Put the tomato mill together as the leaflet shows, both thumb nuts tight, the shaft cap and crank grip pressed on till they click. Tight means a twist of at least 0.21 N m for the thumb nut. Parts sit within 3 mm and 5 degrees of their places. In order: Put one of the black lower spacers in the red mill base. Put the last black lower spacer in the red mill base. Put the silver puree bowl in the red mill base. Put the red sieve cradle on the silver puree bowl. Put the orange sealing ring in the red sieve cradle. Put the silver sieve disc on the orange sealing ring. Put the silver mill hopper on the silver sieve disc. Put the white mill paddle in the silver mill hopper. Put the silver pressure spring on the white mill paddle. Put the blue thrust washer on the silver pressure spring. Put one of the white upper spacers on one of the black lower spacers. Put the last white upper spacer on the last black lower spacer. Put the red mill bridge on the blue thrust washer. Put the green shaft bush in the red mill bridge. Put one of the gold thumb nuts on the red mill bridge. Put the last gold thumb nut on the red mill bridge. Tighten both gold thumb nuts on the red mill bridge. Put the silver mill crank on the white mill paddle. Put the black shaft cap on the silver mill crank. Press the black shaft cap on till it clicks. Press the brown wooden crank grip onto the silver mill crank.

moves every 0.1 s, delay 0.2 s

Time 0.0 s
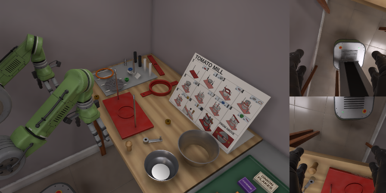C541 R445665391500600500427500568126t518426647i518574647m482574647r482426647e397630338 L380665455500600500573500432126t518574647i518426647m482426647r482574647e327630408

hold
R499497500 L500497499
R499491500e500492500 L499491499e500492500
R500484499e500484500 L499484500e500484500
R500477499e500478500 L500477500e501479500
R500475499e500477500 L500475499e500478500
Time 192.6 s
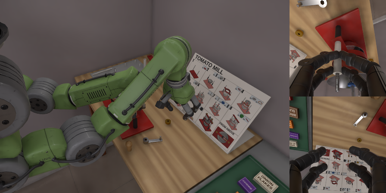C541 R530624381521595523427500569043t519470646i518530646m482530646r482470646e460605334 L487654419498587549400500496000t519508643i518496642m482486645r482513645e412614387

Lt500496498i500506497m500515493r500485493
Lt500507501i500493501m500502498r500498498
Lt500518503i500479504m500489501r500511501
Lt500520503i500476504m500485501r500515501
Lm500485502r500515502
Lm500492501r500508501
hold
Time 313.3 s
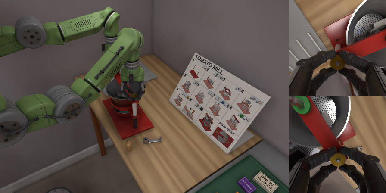C541 R487644423500600500600500496002t519492645i518510646m482509645r482492645e437608369 L460644474499600500500500400004t518510646i518490646m482491646r482509646e393579436

R499498499500499500500t500504499i500493497m500493498r500505498 L498499499500499499500
R498499499500495500500t500501500i500499500m500499500r500501500 L498499499500495499500t500503500i500498500m500497500r500503500
R498499499500487500500t500499500i500502500m500501500r500499500 L498499499500487500500t500506500i500494500m500493500r500506500e502507502
R498500499500469500500t500498500i500502500m500502500r500498500 L498499499500470500500t500508501i500493501m500492501r500508501
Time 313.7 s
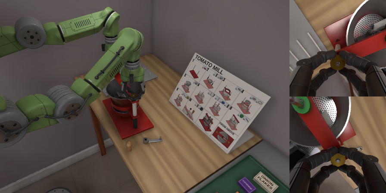C541 R487644423500600500600500497000t519493645i518509645m482507645r482493645e437608370 L460644474500600500502500400004t518510646i518490646m482491646r482510646e392580436

R499500499500454500500t500497500i500502500m500503500r500498500e499490498 L498500499500455500500i500493501m500493501r500506501
R499499499500447500500t500496500i500502500m500504500r500497500 L498500499500449500500t500503500r500504500
R498499499500446500500t499492501i500505500m500508501r500494501 L498499500500448500500i500498500
R498499499500446500500t499491501i500506500m500510501r500493501 L498499499500448500500
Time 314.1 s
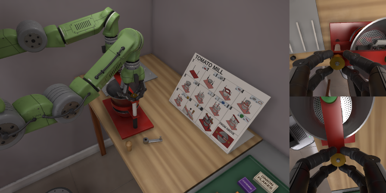C541 R487645423500600500589500546005t519491645i518513646m482509645r482491645e436606369 L460645474500600500549500413019t518518647i518483647m482483647r482517647e393583436

R498499500500446500500t499493501i500504500m500510501r500494501e499488499 L498499499500448500500
R499499500500446500500t500497501m500505501r500496501 L498499499500447500500
R499499500500446500500t500500501m500500501 L498499500500447500500
R499499500500447500500 L499499500500448500500
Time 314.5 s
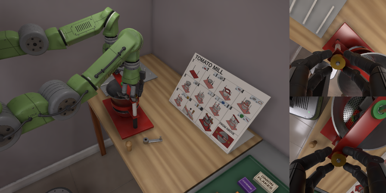C541 R486645422500600500529500596020t518482646i518518646m482519646r482484646e435602368 L460645474500600500596500472021t518518646i518481647m482482647r482518647e393587436

R498499499500447500500r500499500 L499499499500448500500
R498499499500446500500 L498499499500448500500
R499499499500446500500 L498500499500448500500
R499499500500446500500e500487500 L498499500500448500500
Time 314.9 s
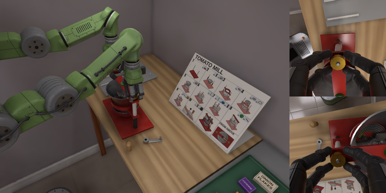C541 R487645423500600500452500588020t518482647i518518646m482518647r482482647e435598367 L460644474500600499588500547021t518518646i518481647m482482647r482518647e393590436

R499499500500447500500 L498499499500448500500
R498499499500447500500 L499499499500448500500
R499499499500446499500 L499500499500447500500
R498499499500446500500 L498499500500447500500
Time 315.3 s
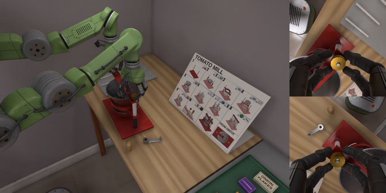C541 R487645423499600500404499527020t518482647i518518646m482518647r482482647e434593367 L460645474500600499530500595021t518518646i518481647m482482647r482518647e393593436

R498499500500446500500 L498499499500448500500
R499499500501446500500e502501502 L498498499500448500500e502500501
R499499500500446500500 L498499500500448500500
R499499499500446500500e501502502 L498500500500447500500e501499502
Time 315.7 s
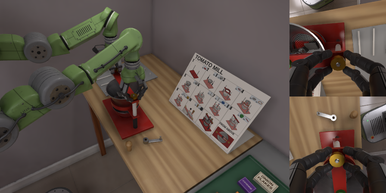C541 R487645423499600500414499450020t518482647i518518646m482518647r482482647e434590366 L460644474500600500455500589021t518518646i518481647m482482647r482518647e393595436

R498499499500446500500 L499499500500447500500
R498499499500446500500e501502501 L498499499500448500500e502498501
R499499499500446500500 L498499499500448500500
R499499499500446500500 L498499499500448500500
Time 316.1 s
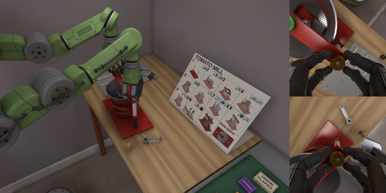C541 R487645422499600499475499403020t518482647i518518646m482518647r482482647e434590367 L460645474500600500405500532021t518518646i518481647m482482647r482518647e394595436

R499499499500446500500e501502501 L498499499500448500500e502499502
R498499500501447500500 L498499499500448499500
R498500500500447500500 L498499499500447499500
R499499500500446500500 L498499500500447500500
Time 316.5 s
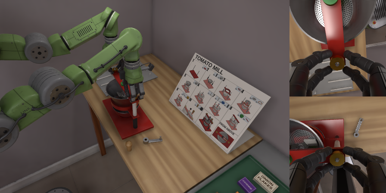C541 R487645422500600499552499415020t518482647i518518646m482518647r482482647e434590367 L460645474500600500410500457021t518518646i518481647m482482647r482518647e394596436

R498499499500452500500 L498499500500454500500
R499499499500472500500 L498499500500474500500
L499499499500491500500
hold
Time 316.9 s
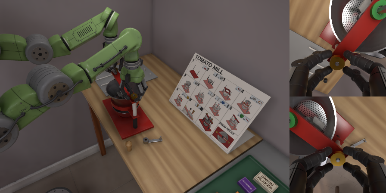C541 R487645422500600499595499469020t518482647i518518646m482518647r482482647e433587366 L460645474500600500458500409021t518518646i518481647m482482647r482518647e394597437

Re501510501 Le501504501
Re501510501
hold
hold
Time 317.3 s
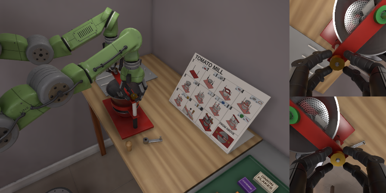C541 R487645423500600500596500472020t518482647i518518646m482518647r482482647e434588366 L460645474500600500461500408021t518518646i518481647m482482647r482518647e394598437

Rt500505500i500497501m500495500r500504500 Lt500496500i500504500m500504500r500496500
Rt500506500i500496501m500494500r500505500 Lt500495500i500505500m500505500r500495500
Rt500506500i500496500m500494500r500505500 Li500505500m500505500r500495500
Ri500494500m500496500r500505500 Lt500495500i500505500m500505500r500495500
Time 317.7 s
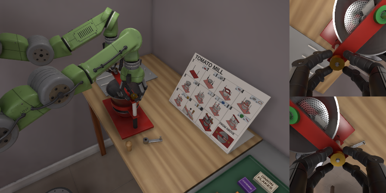C541 R487645423500600499596500472016t518485647i518517647m482516647r482484647e434589366 L460645474500600500461500408017t518516646i518483647m482483647r482517647e394598437

Rt500506498i500492497m500492497r500507498 Lt500496499i500506498m500506498r500494498
Rt500509496i500488495m500488495r500511496 Lt500491496i500514494m500514494r500486494
R498499499500507500500t500506497i500492497m500492497r500506497 L498498499500507500500t500488494i500519491m500519491r500482491
R498498499500527500500t500503499m500496499r500503499 L498498499500526500500t500492496i500515493m500514493r500486493
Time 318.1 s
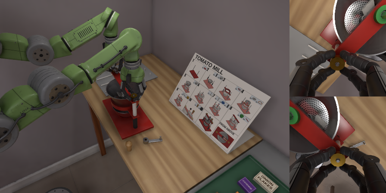C541 R487645423500600499596500472005t519490646i518511646m482509646r482491646e434589366 L460645474500600500461500408006t518510646i518488646m482489646r482511646e394598437

R498498499500545500500i500496499 L498497499500544499500t500492496i500515493m500514493r500486493
R498498499501553500500i500497499m500497499r500502499 L498497498500552499500t499493497m500513494
R498499499500555499500t500502499i500498499m500497499r500501499 L498497498500553500500m500512494r500488495
R498499499500555499500t500501499m500498499r500501500 L498497498500553500500t499494498i500511495m500511495r500489496
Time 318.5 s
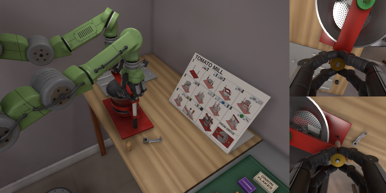C541 R487645423500600499574500433001t519492646i518509645m482508646r482492645e434591367 L460645474500600500425500434000t519507644i518493644m482494644r482506644e394598437

R498498499500555500500i500499500m500499500r500500501 L498497498500554500500i500510496m500510496r500490496
R498498499500555500500t499500500i500499500r500499501 L498497498500554500500t500495498i500509496m500509496r500491496
R498499499500555500500i500500501m500501500 L498497499500553500500t500497499i500508497m500507497r500493497
R498499499500555500500i500501500r500499500 L498498499500553500500t499498500i500505499m500504499r500496499
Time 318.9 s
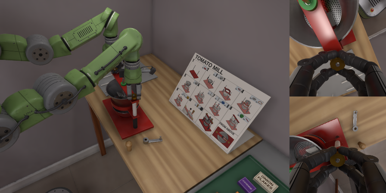C541 R487645423500600499502499400002t519491646i518509646m482508646r482492646e434595367 L460645474500600500400500507000t519506645i518493645m482493645r482506645e394598436

R498499499500554500500 L498498498500553500500t499500500i500503499m500502499r500498499
R498499499500555500500t500501500r500498500 L498498498500554500500t499500500i500502500m500501500r500499500
R498499499500555500500t500501500 L498498499500554500500t500501500i500501500m500500499r500499500
R498499499500554500500t500501500 L497498499500553500500i500501500m500499500r500499500
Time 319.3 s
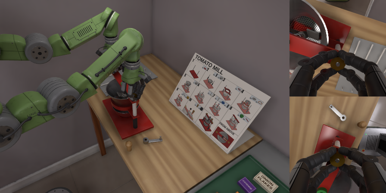C541 R487645423499600500429499430003t518490646i518509646m482509646r482491646e435600368 L460645474500600500434500575000t519507646i518492645m482493645r482508645e394596436

R499499499500554500500t500500499 L497498499500553500500t499501500i500499500r500499500
R499499499499555500500e503505503 L498499499500553500500m500499501r500499500
R499499499499555500500e502500502 L498499499500553500500r500499500
R498499498500555500500t500503499i500497499m500496499r500503499e501499501 L498499499500553500500t500501501r500500499
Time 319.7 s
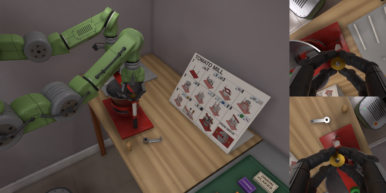C541 R487645423499600501400499503003t519490646i518510646m482509646r482490646e436604368 L460645474500600500507500600001t519508646i518491646m482492645r482509646e393594436

R498499498500555500500t500507498i500492497m500492497r500508497 L498499499500554500500m500499500r500500499
R499499498500555500500t500508497i500489495m500489495r500511495e501500502 L498499499500554500500
R498498499500555500500t500505498i500493497m500491496r500508497 L498499499500553500500r500500501
R498498499500555500500t500502499i500496498m500494498r500504498e501500501 L497498499500553500500
